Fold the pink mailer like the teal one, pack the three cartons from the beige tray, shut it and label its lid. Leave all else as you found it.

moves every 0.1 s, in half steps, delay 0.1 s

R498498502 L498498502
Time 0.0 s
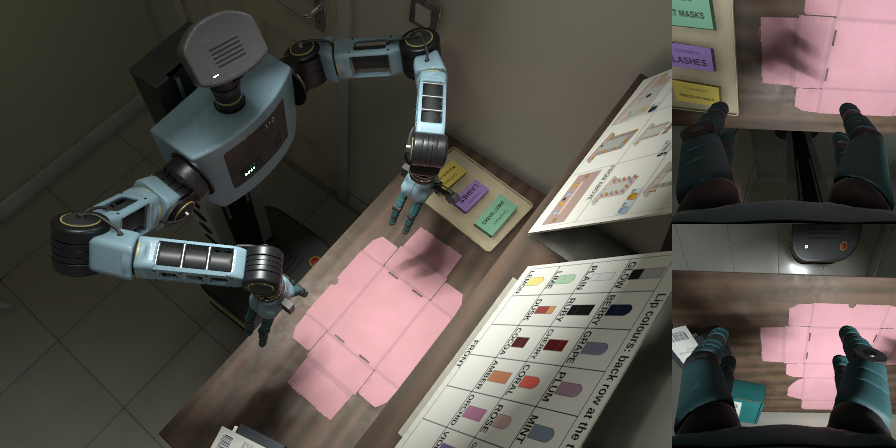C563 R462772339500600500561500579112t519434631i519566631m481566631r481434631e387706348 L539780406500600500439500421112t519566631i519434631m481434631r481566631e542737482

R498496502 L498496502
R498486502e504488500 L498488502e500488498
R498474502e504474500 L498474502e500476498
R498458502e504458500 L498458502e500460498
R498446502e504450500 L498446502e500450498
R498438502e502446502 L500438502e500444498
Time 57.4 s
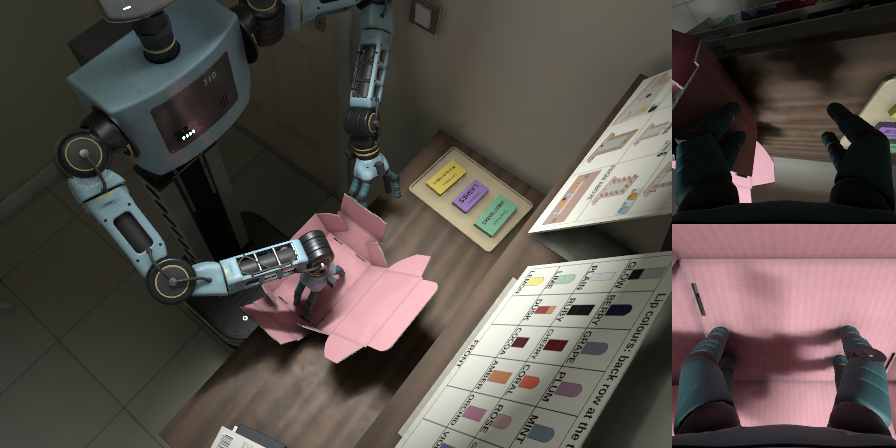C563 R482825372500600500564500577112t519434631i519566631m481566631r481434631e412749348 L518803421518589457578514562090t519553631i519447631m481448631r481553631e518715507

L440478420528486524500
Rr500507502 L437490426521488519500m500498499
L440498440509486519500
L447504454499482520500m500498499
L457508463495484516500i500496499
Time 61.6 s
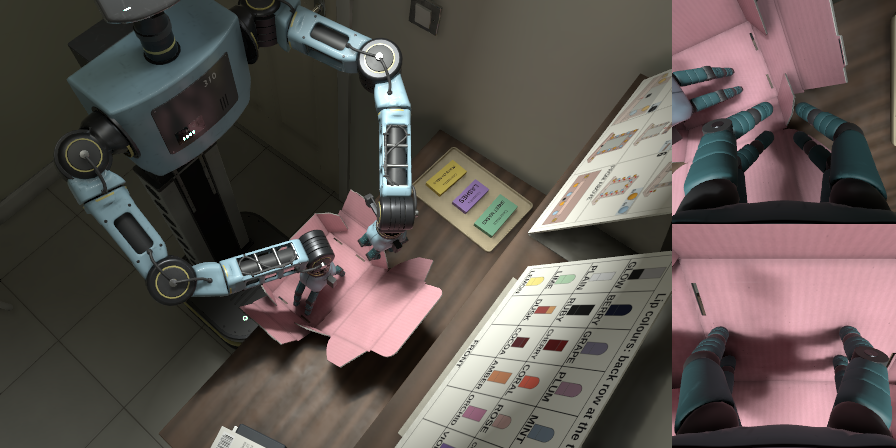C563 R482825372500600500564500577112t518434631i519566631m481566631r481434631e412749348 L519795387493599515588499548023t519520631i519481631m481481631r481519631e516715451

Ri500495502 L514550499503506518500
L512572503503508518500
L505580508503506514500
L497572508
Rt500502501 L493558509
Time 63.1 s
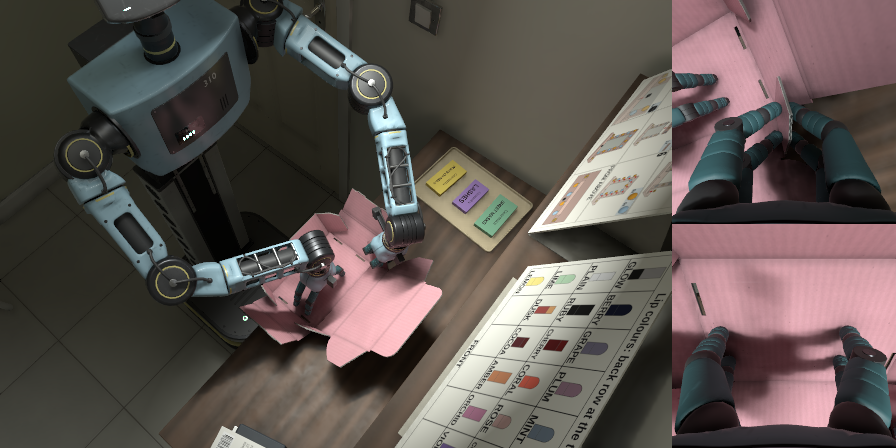C563 R482824372500600500564500577112t519434631i519566631m481566631r481434631e412749348 L520813389483597517590508544001t519507632i519490632m481492632r481509631e511727446

Lt500491495i500514493m500515492r500487493
Ri500495502 Lt500483490i500526484m500527483r500475485
Rt500502500 Lt500478486i500533477m500533476r500468478
L498498500500498496500i500532478m500532477r500469479
L490496505499490482500i500531479m500531478e513476509
L478494507496482466500
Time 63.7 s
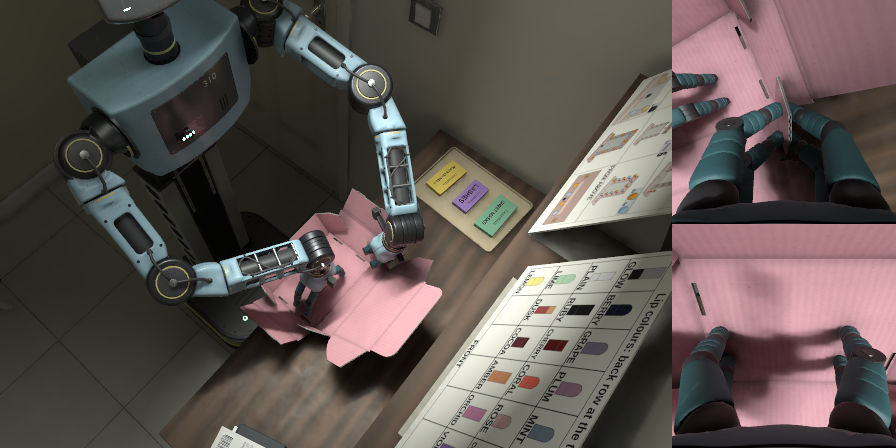C563 R482825372500600500564500577112t519434631i519566631m481566631r481434631e412749348 L520813389483597517590508544000t519505630i519492630m481494631r481507630e511727447

L471494512489474463500
L467496514482470469500
L471498514478472477500
L475500514477476484500
L479502511479480487500
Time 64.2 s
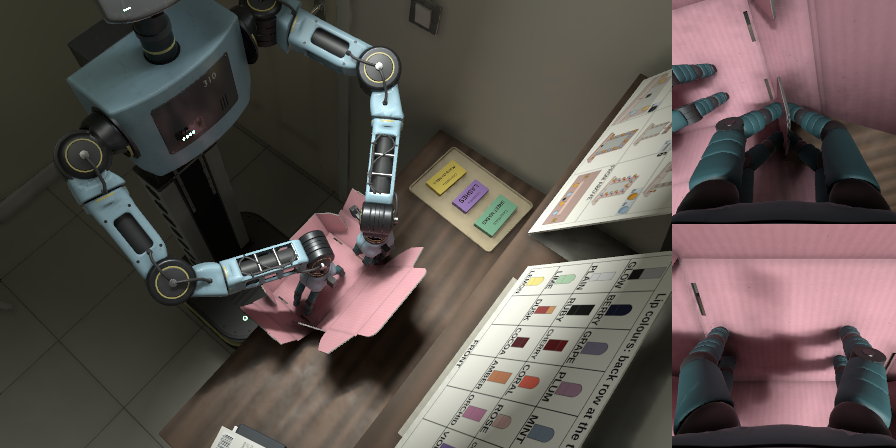C563 R482825372500600500564500577112t519434631i519566631m481566631r481434631e412749348 L515813391503600507580493559000t519505630i519492630m481494631r481507630e516720453

Rt499502502 L479502511479482487500
L481502509479482487500
Rm500495502 L481504509477482488500
L481506509477482488500e507496520
Ri500495501m500496502 L481506509477484488500
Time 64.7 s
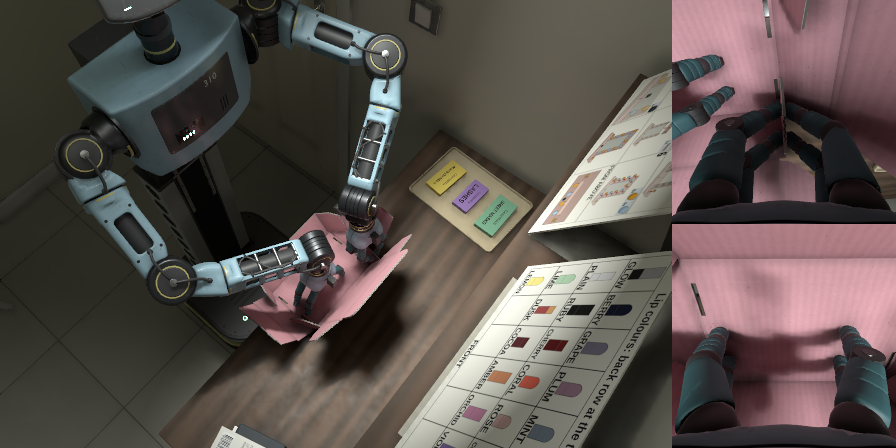C563 R482824373500600500564500577112t518434632i519566631m481566631r481434631e412749348 L512813392514599491570496571000t519505630i519492631m481494631r481507630e519718459

Rt500503500 L484512507
L490516503492494497500
L494516502
Lt500481489i500532478
hold
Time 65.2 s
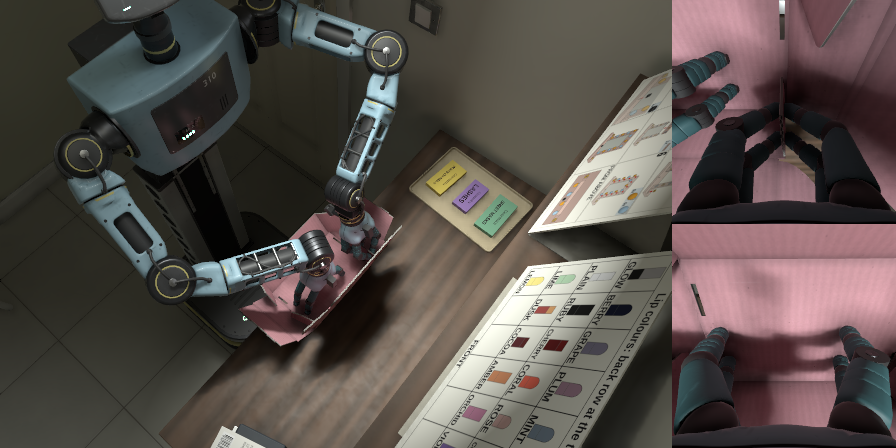C563 R482825373500600500564500577112t518434631i519566631m481566631r481434631e412750348 L510814393522596481564500576000t519505630i519492631m481494631r481506630e520718462

hold
R490486497t500514501i500486501m500487501r500513501
R486456497t500513500i500487500m500488500r500513500
R480418495t500508500m500489500 Lt500480488
R478390496t500502499m500498499r500503499
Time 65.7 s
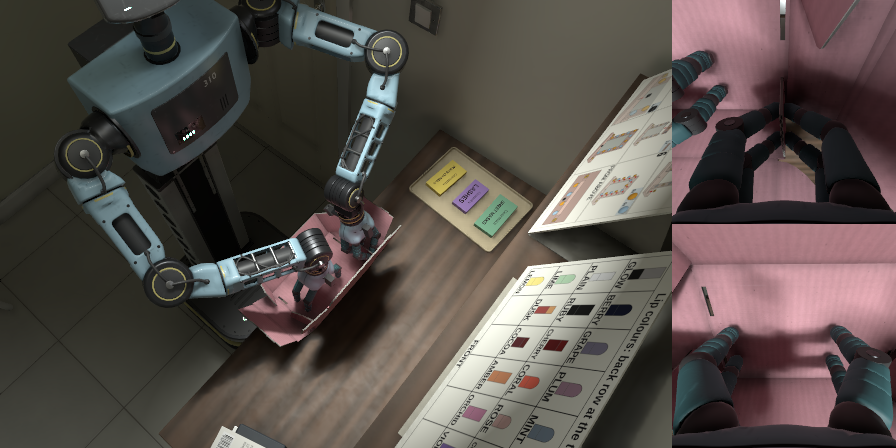C563 R480819372500600500564500577092t518446631i519554631m481555632r481446631e410748345 L510814393522596481564500577000t519505630i519492631m481494631r481506629e520718462

R476376494t500501500i500499500e483456457
R475374492t500511501i500486502m500487502r500513502e485452459
R471376486500500500500t500501500i500501500m500498500r500501500
R460386475498500498500t500498500i500503500
R436412448493500492500i500506499r500495499
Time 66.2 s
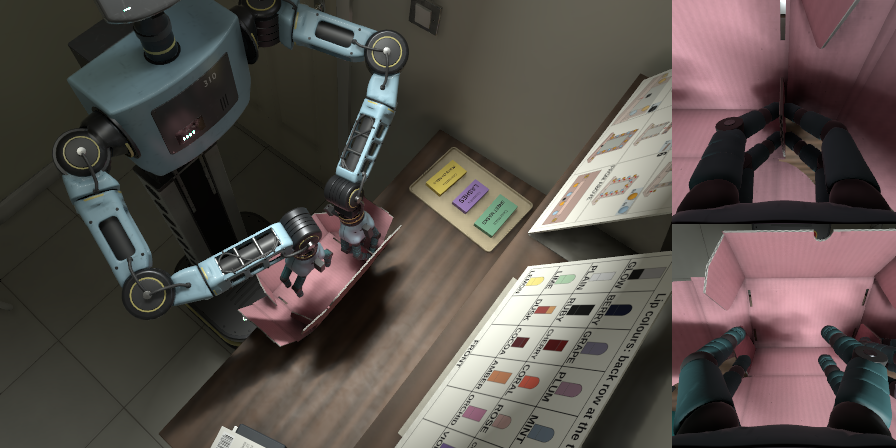C563 R474793370501600499564500577085t518449631i519550632m481551632r481450632e405739336 L510814393522596481564501577000t519505630i519492631m481494631r481506629e520718462

R412444422489500487500
R395474401485500483500
R386492394483500481500
R384500390483500481500
R384502392481500481500
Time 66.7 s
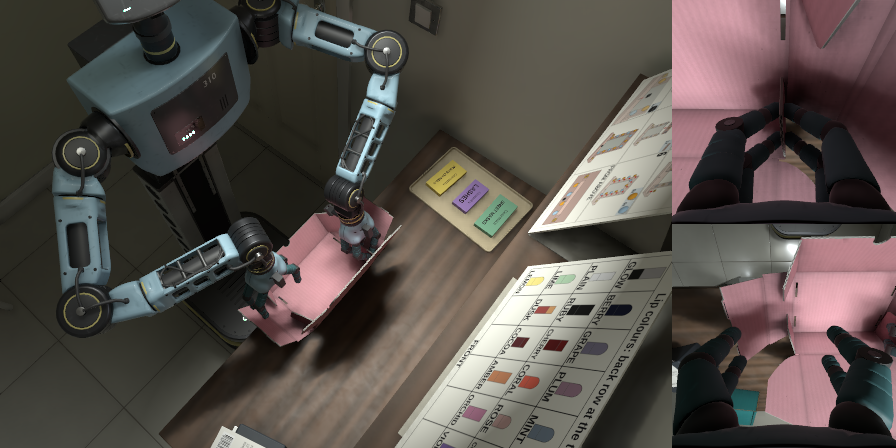C563 R457786353513599490564499577089t518447631i519553631m481553631r481448631e384734328 L510814393522596481564500577000t519505630i519492631m481494631r481506629e520718462

R385512398478498477500
R385528406476498472500
R391562429471496462500
R399590457467496454500
R413608488464492450500
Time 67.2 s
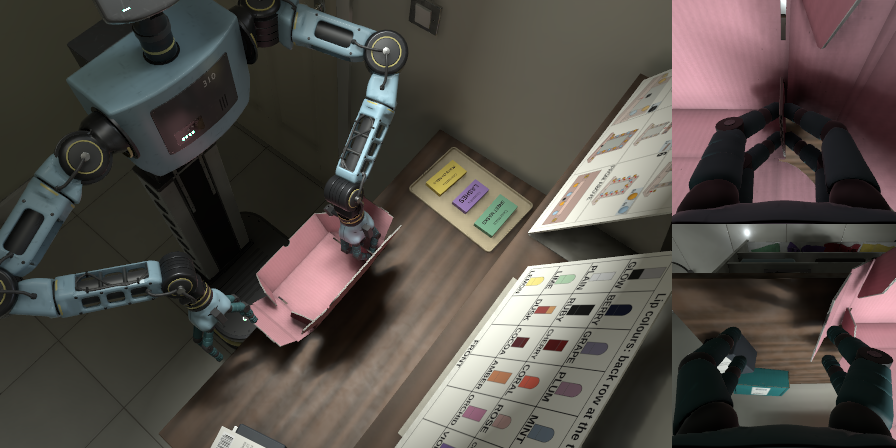C563 R434792332534591474563499577090t518447631i519553631m481553631r481447631e347720331 L510814393522596481564500577000t519505630i519492631m481494631r481506629e520718462

R424612507466490450500
R437610516471488454500
R445602520475490460500
R469580520484492467500
R503548520
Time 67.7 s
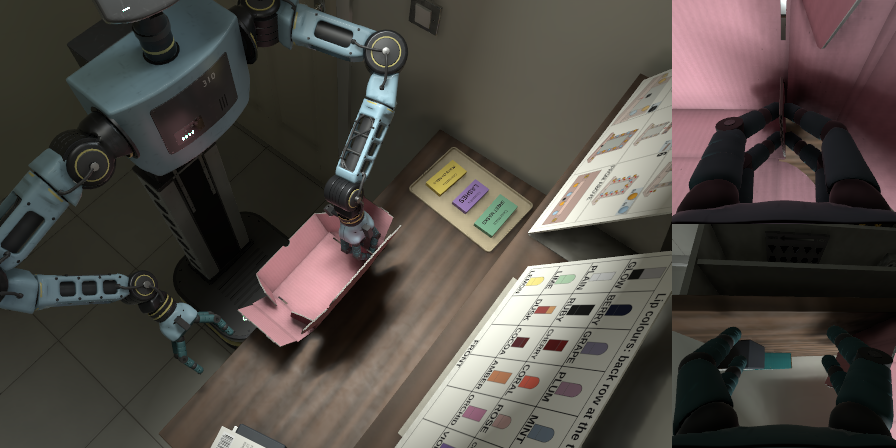C563 R419816332564565459557496582090t518447631i519553631m481553631r481447631e338722337 L510814393522596481564500577000t519505630i519492631m481494631r481506629e520718462

R533522516
R549510515498500498500
R545500511502502502500
R533488510508508503500
R523476510516514505500
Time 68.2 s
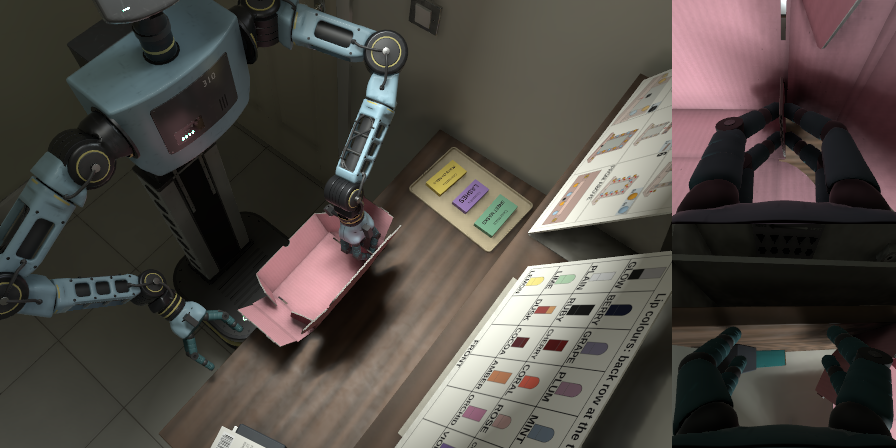C563 R426818335566563458557494582090t518447631i519553631m481553631r481447631e341729336 L510814393522596481564500577000t519505630i519492631m481494631r481506629e520718462

R521466513522520506500
R525460520528522506500
R532454530532526506500e513488487
R537454544536530502500
R540456557540536497500
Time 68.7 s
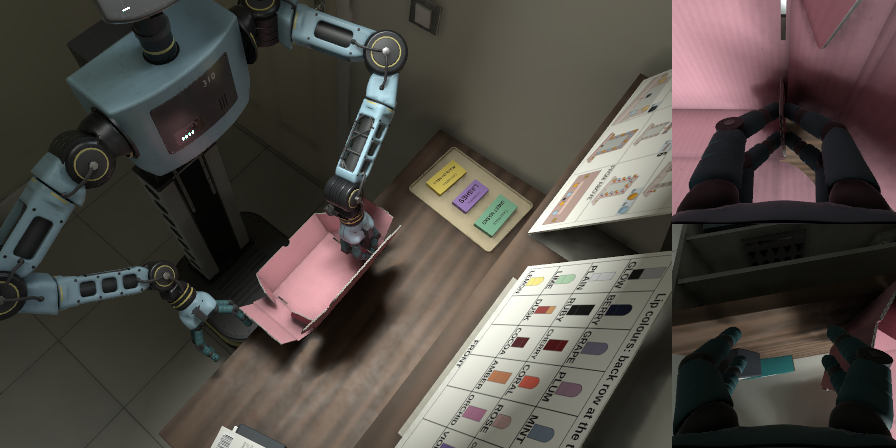C563 R431811339557572461569483570090t518447631i519553631m481553631r481447631e342727335 L510814393522596481564500577000t519505630i519492631m481494631r481506629e520718462

R541464565545540491500 L496514502500502500500
R541470565549544487500 L492516507496502494500
R539478566549544481500 L491520511491500489500
R537486568551542478500 L487520513489500485500
R532492564547536477500 L489520511491500487500
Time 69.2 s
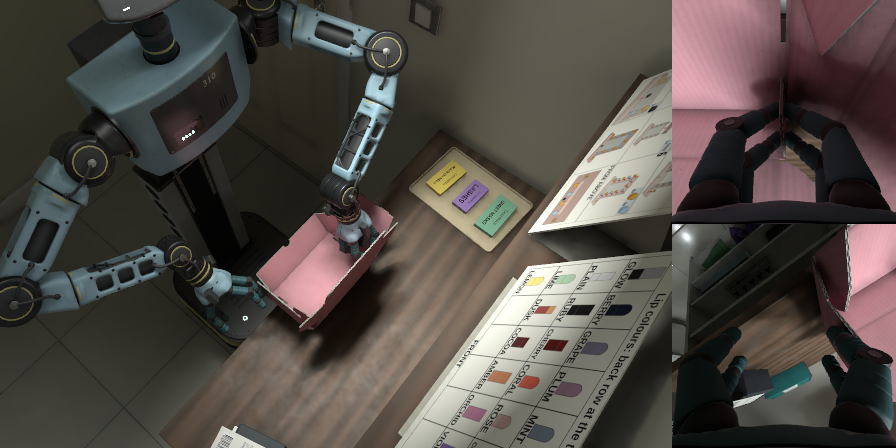C563 R439805352553579471583458536089t518447631i519552631m481553631r481447631e348731334 L509815394527593477564500577000t518505630i519492631m481494631r481506629e520719463

R528498554539528479500
R521502543531520480500
R516504535527518480500i500502500
R517506537527516480500
R521510543527518480500
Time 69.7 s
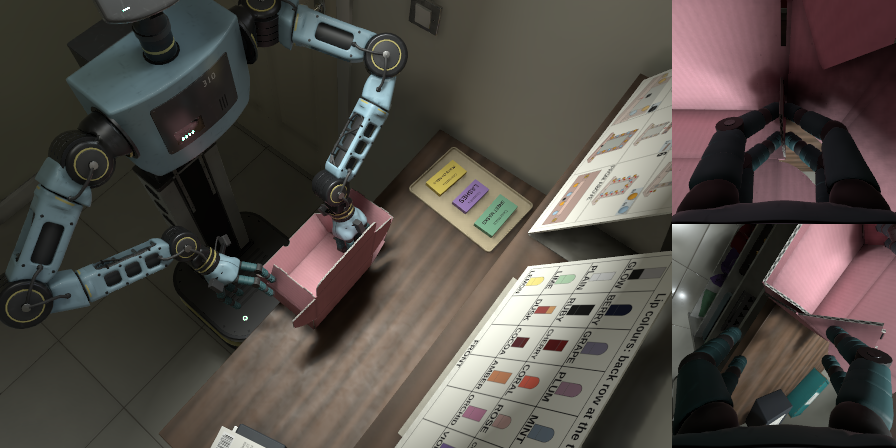C563 R445805364561577482578438504089t518447631i519552631m481553631r481447631e350737335 L508815394533591473564500577000t518505630i519492631m481494630r481506629e520721463

R525516546525518480500i500502499
R527522548523516480500
R523522539517512485500i500502499e515536515
R514516523
R507508510504502496500
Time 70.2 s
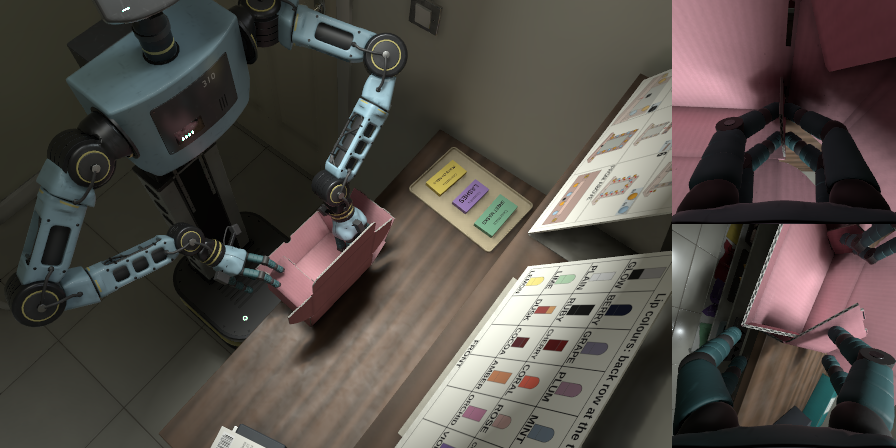C563 R449808372569571486570430486091t518447631i519554631m481553631r481447631e352744338 L508815394533591473564500577000t518505630i519492631m481494630r481506629e520721463

R502502504
R500502502500500500500
R500500502i500500501
Ri500499501
R504500506t500502500i500493501m500497500r500504500
R511502515498498502500t500511501i500480501m500483501r500517501
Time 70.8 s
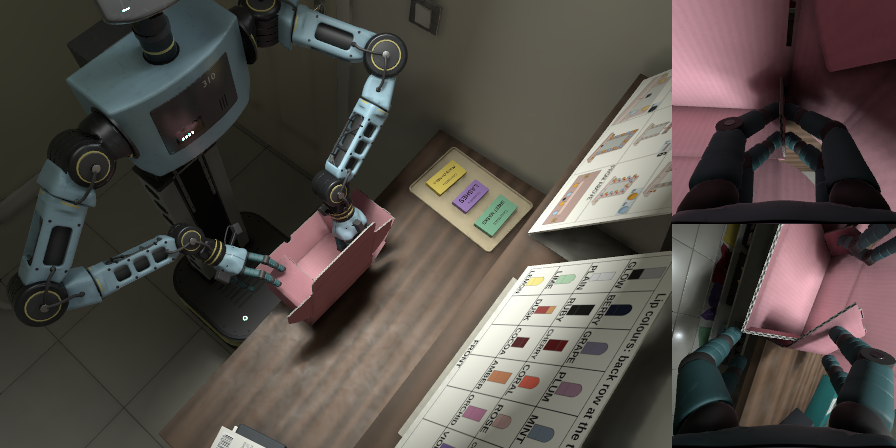C563 R449808372570570486569429485091t518447631i519555631m481553631r481447631e352745339 L508815394533591473564500577000t518505630i519492631m481494631r481506629e520721463

R516502523500496502500t500521500i500465499m500468499r500532499
R518502529500494502500t500526498i500458494m500461494r500539494
R521500521500490502500t500522497i500465493m500470493r500530493
R522500506498482504500t500519495i500472491m500477491r500522491
R524500492501476508500t500504499i500494498m500498499r500503499
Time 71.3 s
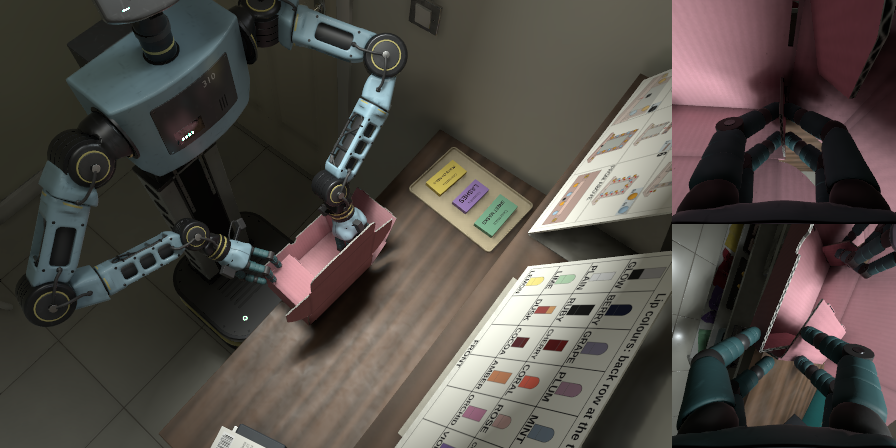C563 R452809376569571488570430487035t518471631i519522630m481515628r481484628e355748339 L508815394533591473564500577000t518505630i519492631m481494631r481506629e520721463

R529500484501474510500t500490502i500514503m500513504r500492503 L498512504502500504500
R533502482501476514500t500491503i500514505m500512506r500496503
R533504482501478514500t500493502i500512504m500510504r500496503
R529506486499482518500t500496500i500508501m500507501r500497500
R525508490500490522500t500494500i500508500m500507500r500496500
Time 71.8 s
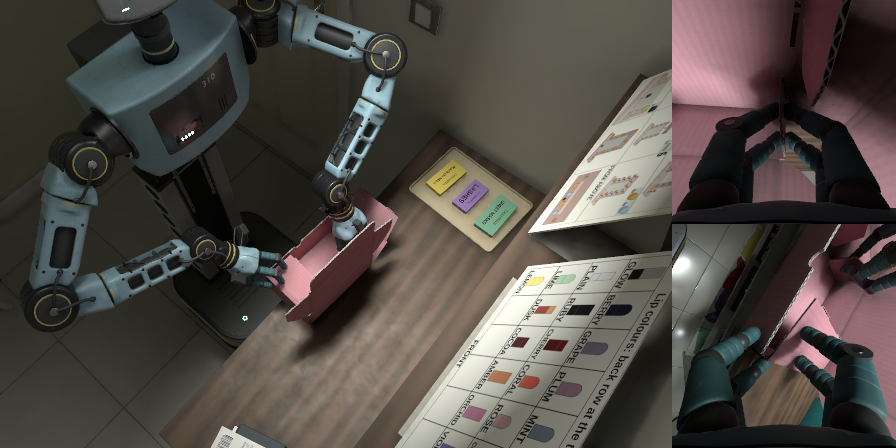C563 R456809374563577500577437500043t519467632i519526631m481521631r481476631e361743334 L508815394533590473563500577000t518505630i519492631m481494630r481506629e520721464

R524510494500496528500t500490500i500514500m500517500r500485500
R522510496500500532500t500491500i500513500m500518500r500485500
R518510499498500532500t499490499i500513499m500519499r500483499 L498512502
R512510499498500528500i500510499m500515499r500492499e560500496
R510510499498498526500t500498499i500501500m500502500r500502500e554500496
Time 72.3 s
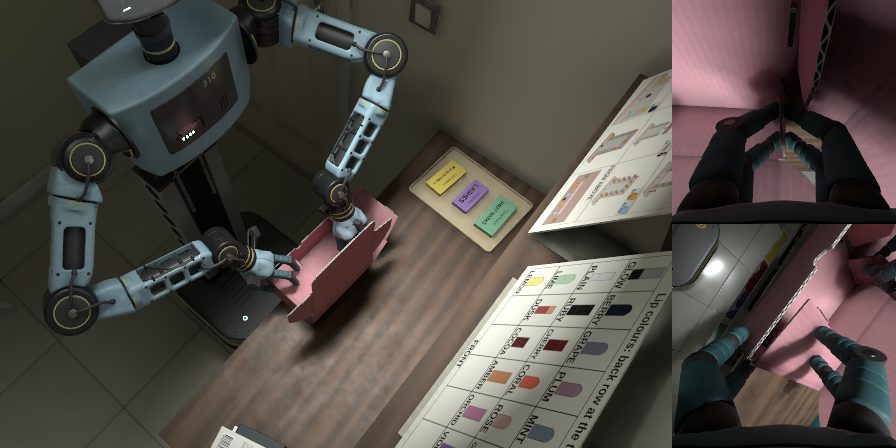C563 R460811373546589502589454503074t518453631i519543631m481543630r481457630e373744333 L508815394533590472564501577000t518505630i519492631m481494630r481506629e520721464

R510510499500498526500t500510501i500485500m500483500r500517500
R510512501500500528500t500521499i500469496m500467496r500530496
R510518499498500530500t500527497i500462491m500458490r500536490
R512522501498500532500t500517498i500480495m500476495r500524494
R516524503500500530500t500507500i500501501m500496500r500512498
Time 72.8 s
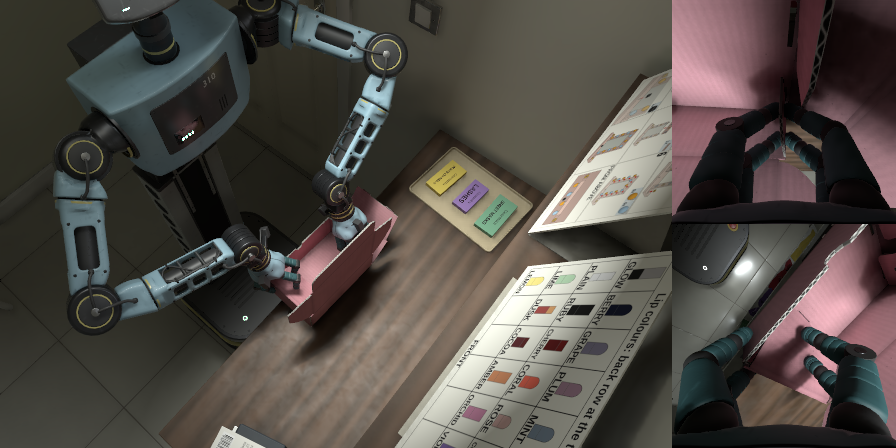C563 R460814372527596501596473504033t519465630i519514626m481522628r481473629e384745333 L508815394533590473563500577000t518504630i519492631m481495630r481507629e520721464

R516526505500502526500t500501500i500508503m500504501r500503500
R514530503500502522500t500497501i500505502m500506502r500498501
R506532504501502520500t500498500i500502500m500504501r500499501
R498530502501500518500t500498500i500502500m500503500r500501500
R492524503501500514500t500510499i500494500m500490499r500515498
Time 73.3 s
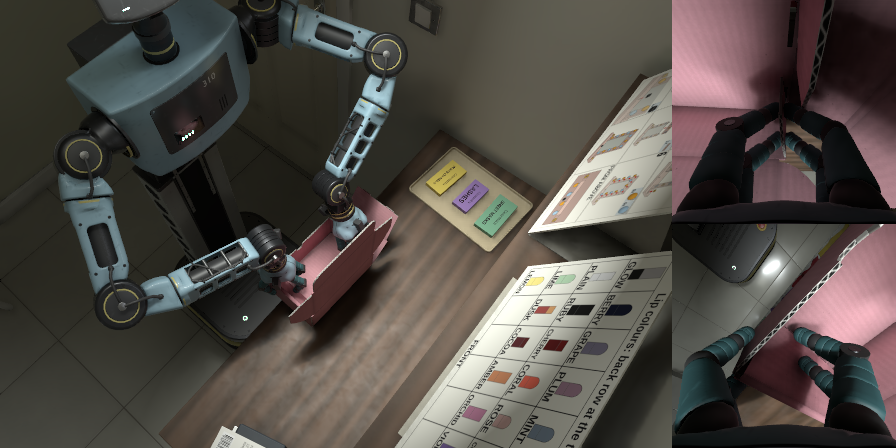C563 R462818373509600500600491504040t519462631i519518628m481525629r481467630e392747336 L508815394533590473563501577000t518505630i519492631m481494630r481507629e520721464

R488518501501500510500t500520497i500481494m500475493r500529493
R486512501500502506500t500526494i500471487m500465486r500538486
R484508501500502504500i500477488m500466484
R484508501t499516495i500489494m500465483
R482506499t499513496i500499500m500466485
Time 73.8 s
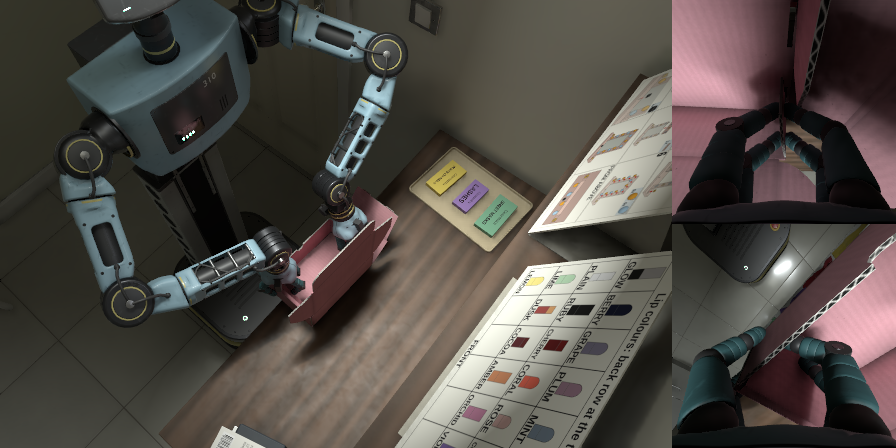C563 R459821373502600500600498505004t519475629i519495619m481525630r481476630e394748337 L508815394533590472563501577000t518505630i519492631m481494630r481507629e520721464

R480506499502504500500
Rt499511497i500497499
R486506497502504500500i500495498r500527488 Lr500471482
R488504497501504492500i500494497m500464484
R488502495501504482500i500494496
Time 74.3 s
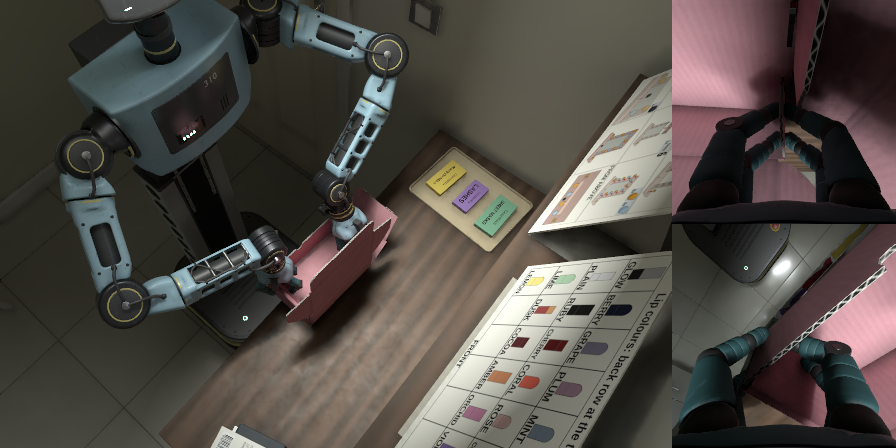C563 R458821373503600500600497505004t519478629i519498621m481527630r481479629e391747336 L508815394532590472564501577000t518505630i519492631m481494630r481506629e520721464

R488500495502504476500i500493496m500462483
R488500497502502472500m500459479
R490498497502502470500i500491494m500464481r500524489
R490496497500502470500i500489493m500470484
R494496498500502478500i500488491m500482490r500521490
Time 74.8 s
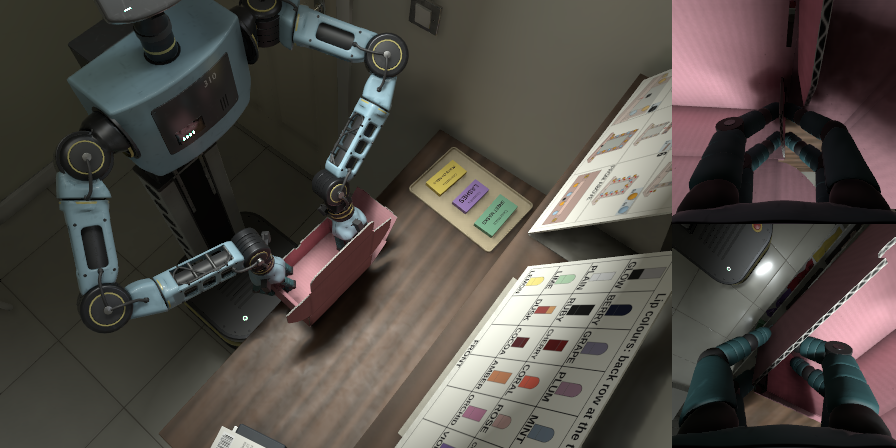C563 R456820373522598501598478504003t519480628i519499622m481511626r481483628e380747334 L508815394532591472564501577000t518505630i519492631m481494630r481506629e520721464

hold
hold
Rt500506498i500486489m500480488r500520491
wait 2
R500502500499500510500i500486489m500480489
R502504500498500522500
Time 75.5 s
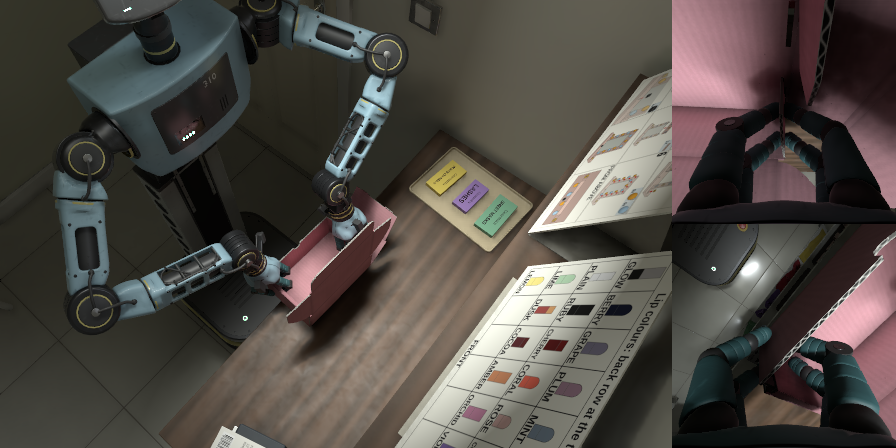C563 R456820373528596502596472503003t520480628i519499622m481512627r481484628e378746334 L508815394532591472564501577000t518505630i519492631m481494630r481506629e520721464

R502504500498500532500
R504506500498502536500
R504508500499502538500i500486489m500481490e567500511
R504508500499502538500m500482491
R502510500499500538500t499507498i500488491m500484492
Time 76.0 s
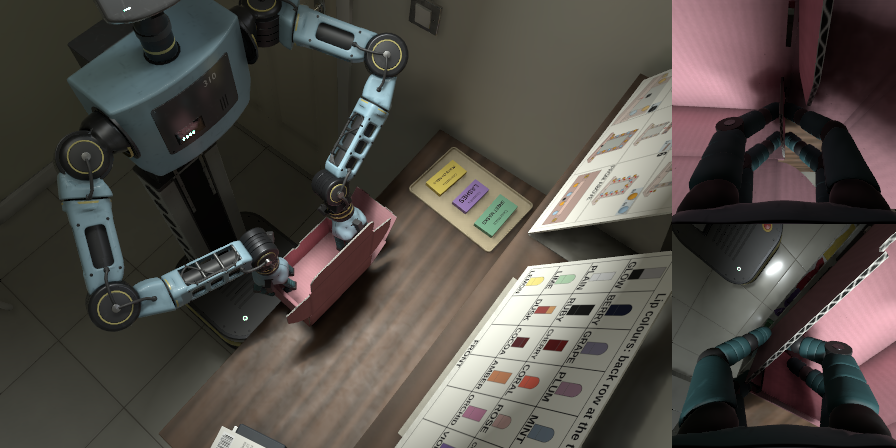C563 R457821373506600500600494504002t520480628i519497621m481510626r481483628e389747336 L508815394532591472564501577000t518505630i519492631m481494630r481506629e520721464

R502512500499500538500
R502514500499500538500m500486494
R502514500500502536500r500522490
R500510500501502514500t499509497i500490493m500488496 Lr500472482
R496506498501502488500
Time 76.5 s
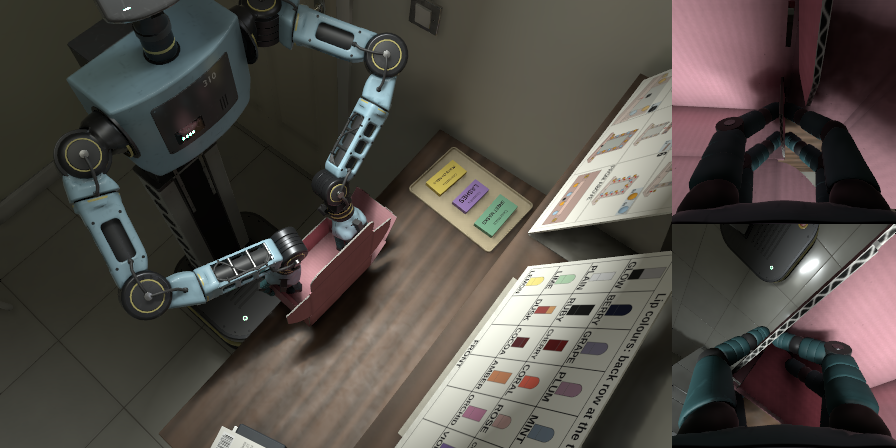C563 R457822373477597498597523504002t520478629i519496619m481508624r481481629e404748341 L508815394532591472564501577000t518505630i519492631m481494630r481506629e520721464

R494502498502502468500m500489497r500524489
R492500499504502464500
R494500500504500474500
R496502500503500486500m501487494r501522489
Ri500488491m501485493
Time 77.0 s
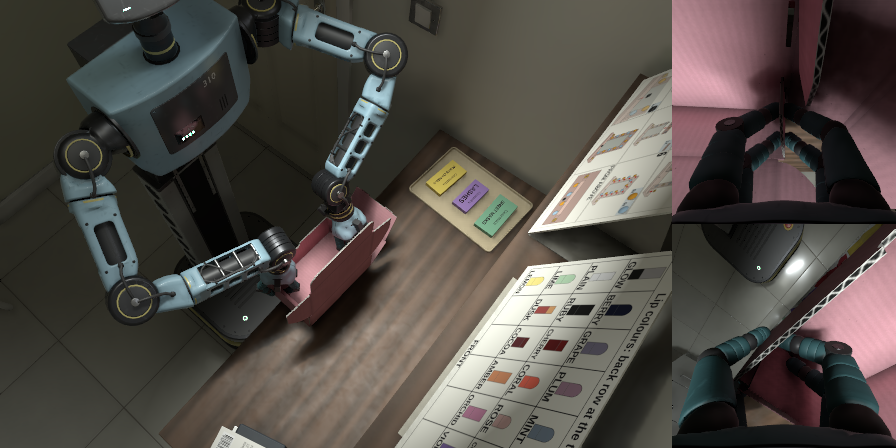C563 R457821373494600499600506504002t519479629i519497620m481510627r481483629e395747337 L508815394532591472564501577000t518505630i519492631m481494630r481506629e520721464

hold
hold
R500500500500500500500m501485493r501521490
Rm501485493r501521490
Li500532477r500473483
hold
R500500500500500500500i501487490m501485493r501521490
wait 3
Rt499505499i500490493m501490496r501515494
Rt500502500i500497498m500497499r500505499
Rt500499500i500501500m500501500r500499500
Rt500497500i500503501m500503500r500497500
Rt500496500i500504501m500503500r500497500
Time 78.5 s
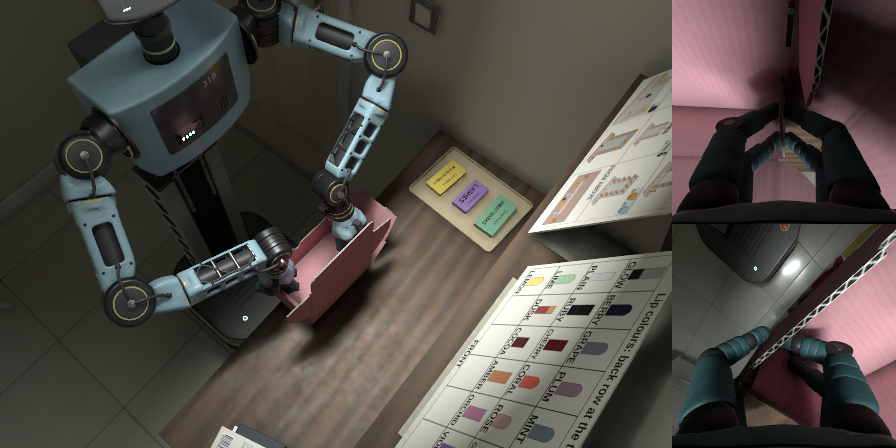C563 R457821373496600500600504504004t520478629i519498620m481512627r481481629e394747337 L508815394532591472564501577000t518505630i519492631m481494630r481506629e520721464

hold
Ri500504501m500503500r500498500
Rt500502500m500503501r500498500
Rt500503500r500499500
Ri500505502m500504501r500499500
R500494502t499499501i500514506m500507502r500497501
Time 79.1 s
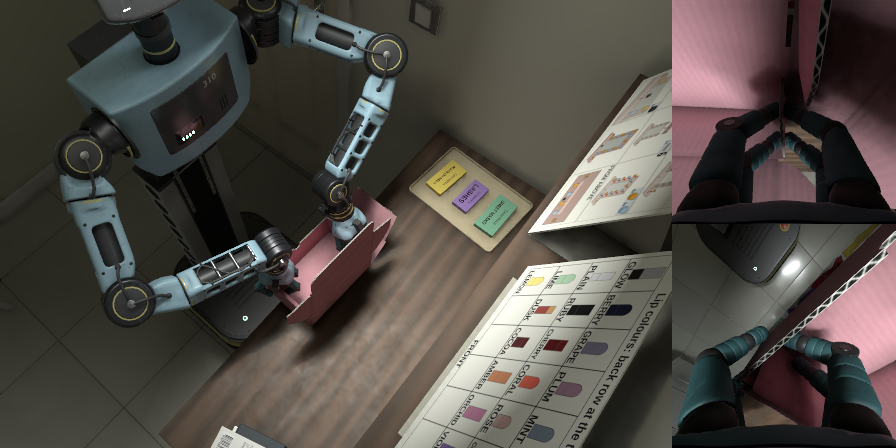C563 R457821372496600500600504504011t520477629i519504622m481517628r481478629e394747337 L508815394532591472564501577000t518505630i519492631m481494630r481506629e520721464

R500472502500500496500i500514506
R500444500500500494500i500511505
R500416500499500492500t500498501i500510503m500504501r500498501
R500404498500498494500t500503501i500502503m500498501r500503501
R504410494502486496500i500500503
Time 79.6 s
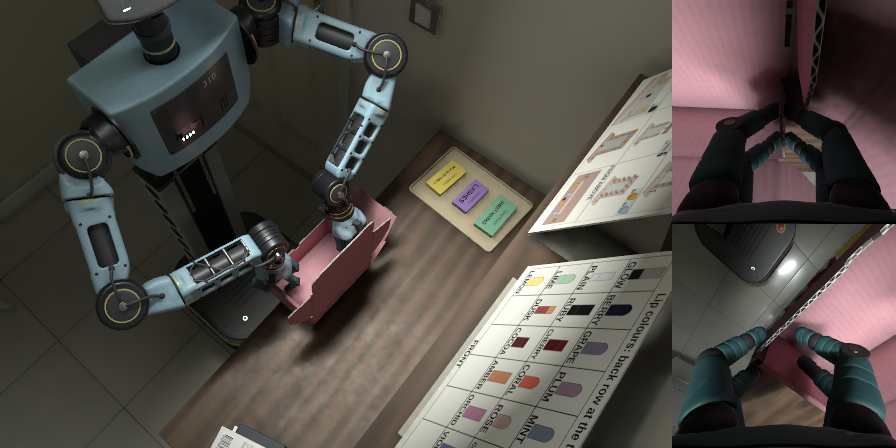C563 R457811373500600500600500504029t519475631i519520629m481524630r481475630e393745335 L508815394532591472564501577000t518505630i519492631m481494630r481506629e520721464

R509428485502470498500t500499501m500497501r500504501
R514456475500450500500t500497500i500497501m500496501r500498500
R518480467500434500500i500495500m500496500
R519494463500426502500i500494500m500495500
R521500462500424502500t500499500i500495500m500495500
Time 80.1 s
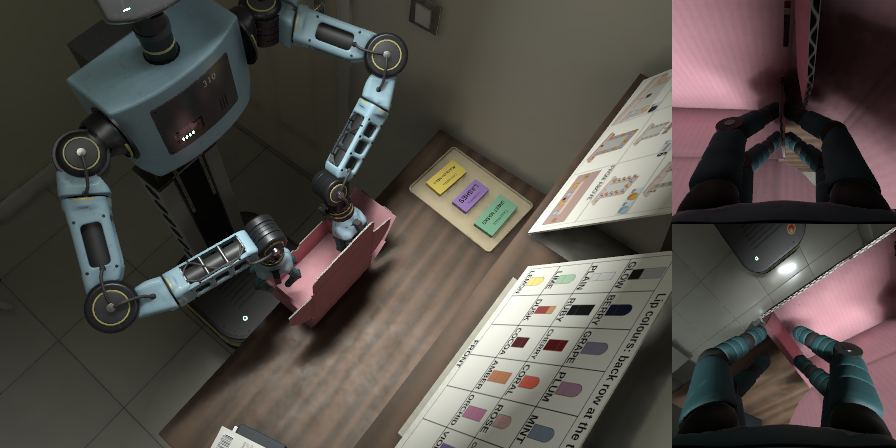C563 R459800368501600500594499533026t519474631i519516631m481518631r481476631e392739331 L508815394532591472564501577000t518505630i519492631m481494630r481506629e520721464

R521506462498428502500i500495500m500495500e514478493
R518512467498434500500i500495500m500495500
R510520477498456500500i500495500m500495500
R505522490500476500500i500495500m500495500
R502518498i500495500m500495500 Lt500480487i500533477r500473484
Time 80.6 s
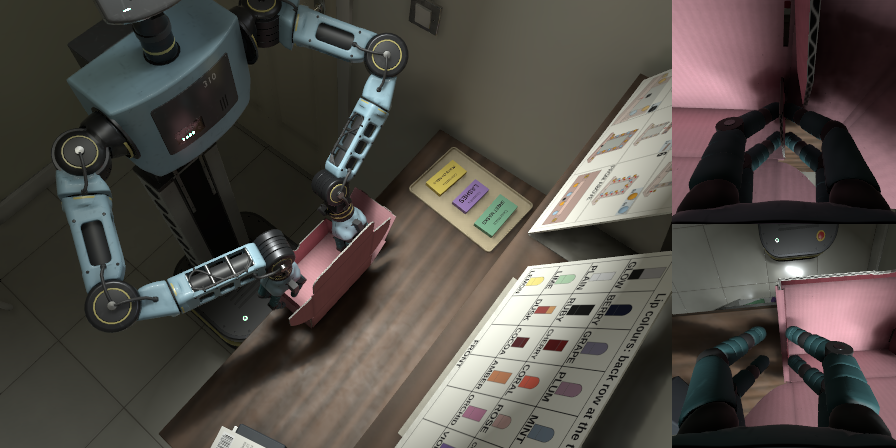C563 R463803361500600500569500573018t519474631i519508631m481511631r481475631e394735330 L508815394532591472564501577000t518505630i519492631m481494630r481506629e520721464

Ri500496500m500495500
Rm500495500
Rt500507499i500491496m500492497r500510498
Rt500516495i500479487m500480488r500524492
Rt500505500i500501500m500500501r500504500
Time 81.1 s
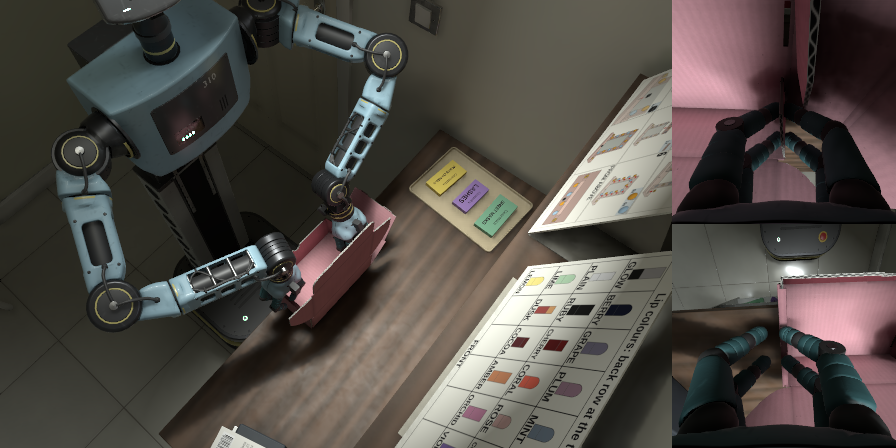C563 R463804361500600500568500573000t519481630i519497627m481499628r481484629e394736330 L508815394532591472564501577000t518505630i519492631m481494630r481506629e520721464

Rt500502501m500505503r500500502
Rt500501502r500500503
Rt500503501r500502501
Rt500504500i500502501r500504500
Rt500505500r500505500
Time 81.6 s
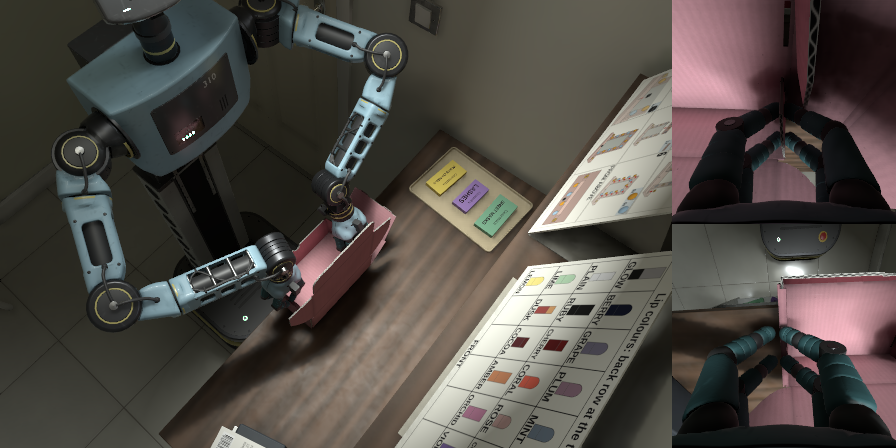C563 R463804361500600500568500573003t519484631i519503630m481503631r481485631e394736330 L508815394532591472564501577000t518505630i519492631m481494630r481506629e520721464

Rt500505500r500505500
R502500498t500505500r500505500
R504502494500496500500t500505500r500505500
R503504492500494500500t500505500r500506500
R505506490500492500500t500505500
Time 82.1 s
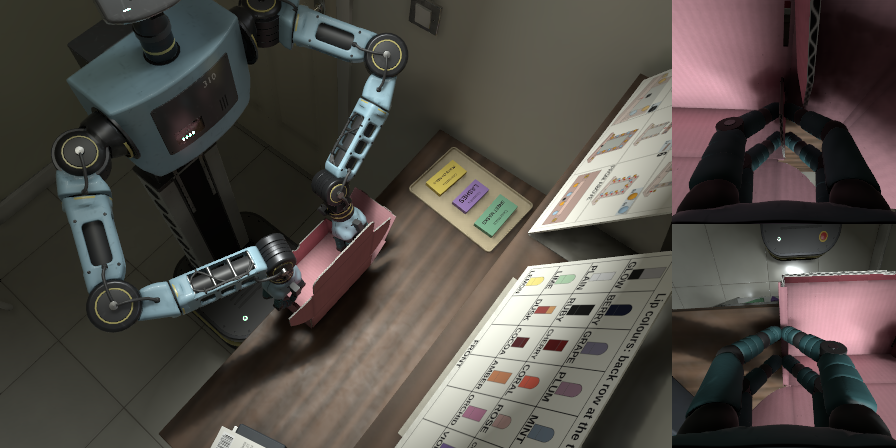C563 R463804360500600500567500574000t519491632i519505631m481505631r481491632e394735330 L508815394532591472564501577000t518505630i519492631m481494630r481506629e520721464

R503508492t500505498i500493497m500493497r500508497
R504510494i500493497m500493497r500507497
R502512498
R500514500
R500518500
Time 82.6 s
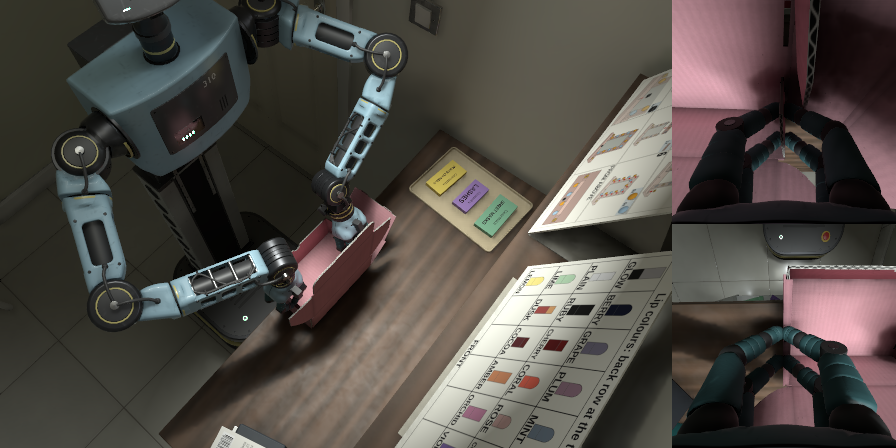C563 R464805359500600500565500576000t519492631i519505631m481504631r481492632e394736330 L508815394532590472564501577000t518505630i519492631m481494630r481506629e520721464

R500522500i500495498m500495498
R498528498m500496499r500506497
R498530498t500504498i500497499m500497499
Rt500504498
Rr500507497
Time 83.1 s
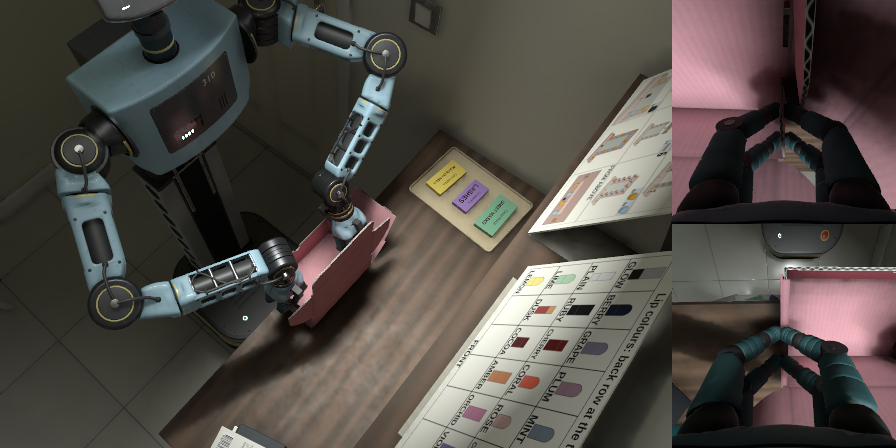C563 R464806359501600501565499576000t519491631i519502629m481502629r481491632e395736331 L508815394532590472564501577000t518505630i519492631m481494630r481506629e520721464

R496526494t500504498i500499500m500499500r500507497
R496526494498500502500t500503499
hold
Rt500503499i500500501r500506497 Li500533476m500532478r500474485
Rm500500501
Ri500500501 L502502498500500500500
Rt500503499
Rm500500501
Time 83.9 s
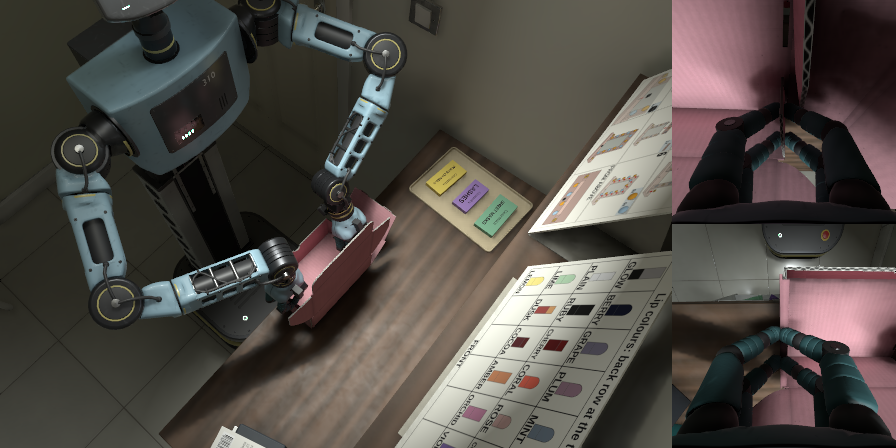C563 R464806359501600500565499576000t519491631i519502628m481502628r481490632e395736331 L508815394532590472564501577000t518505630i519492631m481494630r481506629e520721464

Rt500502499r500506498
Ri500501501m500501501r500505498 L500500498500500500500
hold
hold
Ri500499501m500500501
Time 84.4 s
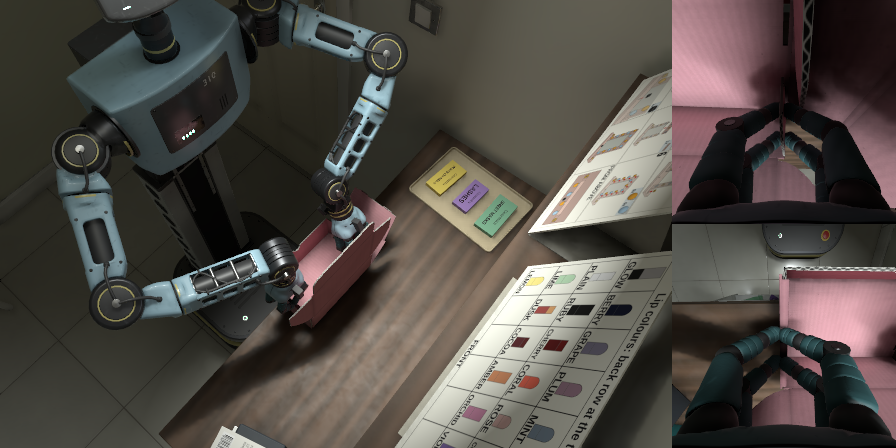C563 R464807360501600500565499576000t519490631i519502627m481502627r481490632e395736331 L508815394533589470565502576000t518505630i519492631m481494631r481506629e520721464

Lt500482489i500530479m500530480r500476486
Ri500500502 L500502496t500491496i500515493m500515493r500489495
Rt500504499i500498501m500498501r500507497 Lt500501500i500499500m500499500r500501500
Rt500506498i500495500m500495500r500510496 Lt500503500i500497500m500497500r500503500
Lt500504500i500496500m500496500r500504500
Rt500507498i500495500m500495500 Lt500507500i500495499m500494499r500507500
Ri500496500m500496500r500511496 Lt500508501i500496500m500494500r500506501
Ri500495500m500495500 Lt500505501m500496500r500504501
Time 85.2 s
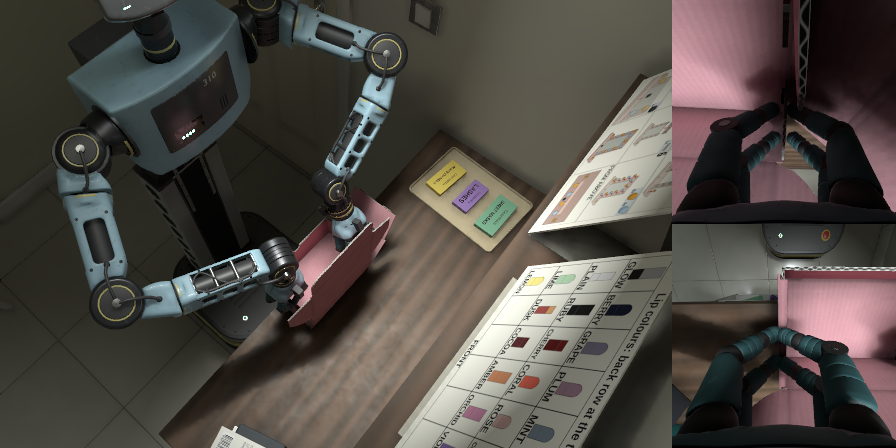C563 R464806359500600500565500576000t519490631i519501627m481500627r481490632e395736331 L508815394533590470564502576011t518513630i519486631m481487631r481513630e520722464

Rt500508497 L500500498
Ri500495500r500512495 L500498500504502502500
Rr500513495 L500494502506504504500
Rt500509497i500495500m500495500 L493474509
L483450515504502502500t500502500i500497500m500497500r500503500
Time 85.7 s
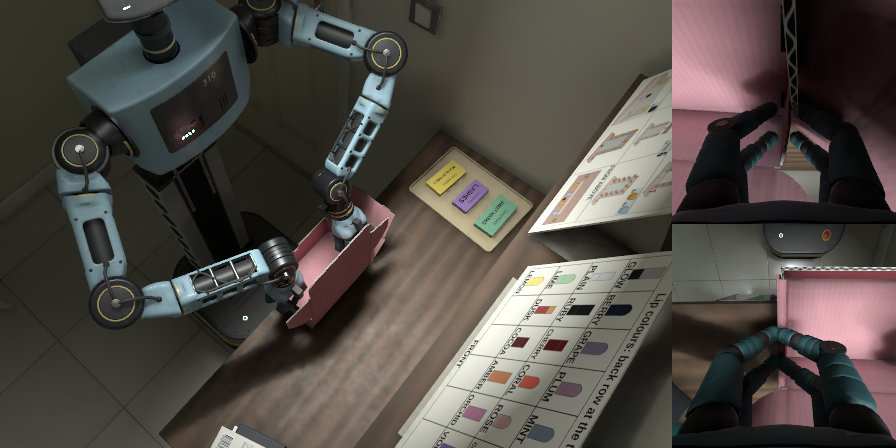C563 R464806359500600500565500576000t519490632i519500628m481499628r481489632e395736331 L507814395532591472565501576014t518515631i519485631m481485631r481515631e520721464

R496504496t500507497i500498500m500498500r500511495 L478422530502500502500t500514500i500485500m500485500r500515500
R496478498t500502498i500507502m500507502r500504497 L481402543500500504500t500523500i500476500m500477500r500524500e516438557
R513460513t500496499i500514503m500515503r500497498 L500390562501500512500r500520500
R537450536500502500500t500494500i500514502m500514502r500494499 L522388585501500520500
R558470556r500494500 L543406607501500520500
